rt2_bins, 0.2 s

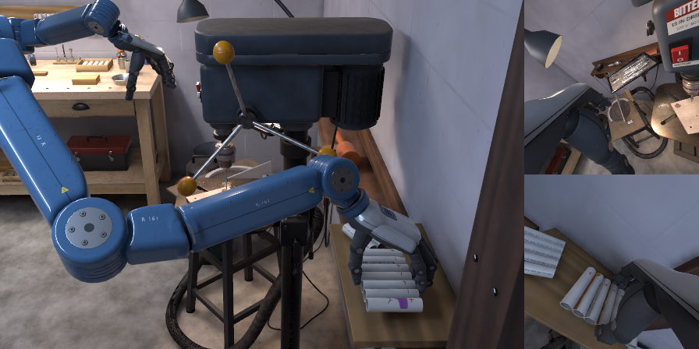R 541 -916 205, -2 -5 -100, 71 -70 2, 96, tips 21 9 176, 29 126 178, 6 128 178, -18 128 172, -39 124 155. L 659 64 342, 0 0 -100, -100 0 0, 136, tips 21 16 175, 30 -149 177, 6 -149 178, -18 -150 173, -40 -147 146. Camera -268 -1356 934, 62 62 -48, 70 -71 -1

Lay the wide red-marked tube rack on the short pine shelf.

0 128 128 128 128 128 128 103 128 128 128 128 128 128 128 128 128 128 128 128 128 128 128 128 128 128 128 128 128 0 128 128 128 128 128 128 128 128 128 128 128 128 128 128 128
